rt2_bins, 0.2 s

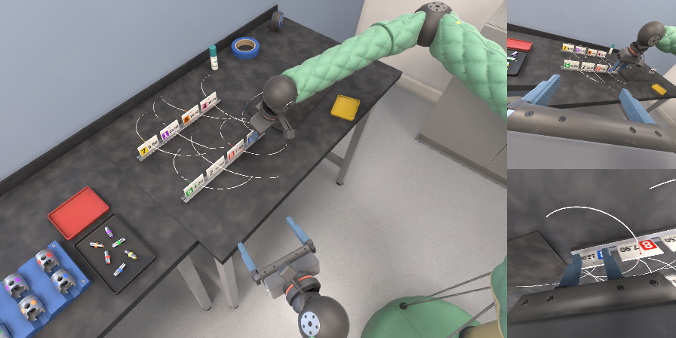R 754 -474 56, 26 -17 -95, 55 83 0, 38. L 690 -96 156, 56 -80 -21, -81 -59 7, 110. Camera 675 193 826, 9 -56 -82, -99 -14 -1

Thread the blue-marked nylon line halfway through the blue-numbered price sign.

0 128 128 128 128 128 128 255 128 128 128 128 128 128 0
